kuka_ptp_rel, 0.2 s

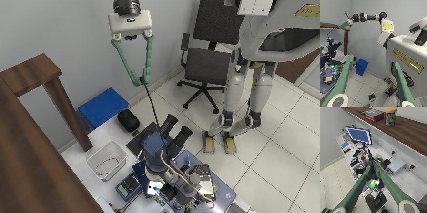R joints 38 133 -41 100 1 35 -68, 511 -668 594, 75 21 -62, 27 -96 0, 4. L joints 93 35 -41 104 -64 53 -105, 416 48 634, -50 -85 -16, -87 48 12, 124. Torso joints 515. Camera 857 -642 960, -59 5 -81, 0 100 5

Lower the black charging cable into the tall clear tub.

R: PTP_REL {A1 0.55, A2 2.42, A3 3.58, A4 -1.49, A5 -1.78, A6 1.75, A7 4.22}
R: GRIP(0.4)
L: PTP_REL {A1 -0.02, A2 0.01, A3 0.04, A4 0.07, A5 0.02, A6 -0.03, A7 0.06}
